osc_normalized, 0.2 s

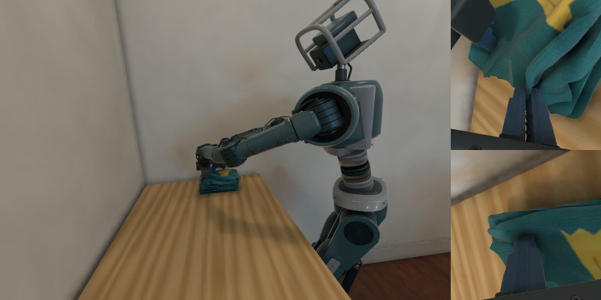R 702 -87 66, 55 5 -83, -71 -50 -50, 0. L 663 14 92, 40 -47 -79, -50 61 -62, 4. Base. Camera -65 970 510, 51 -83 -23, -86 -51 -7

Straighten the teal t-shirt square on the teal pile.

[0.000, 0.000, 0.000, 0.000, 0.000, 0.000, 1.00, -0.004, 0.006, 0.023, -0.061, -0.035, 0.000, 1.00, 0.000, 0.000, 0.000]
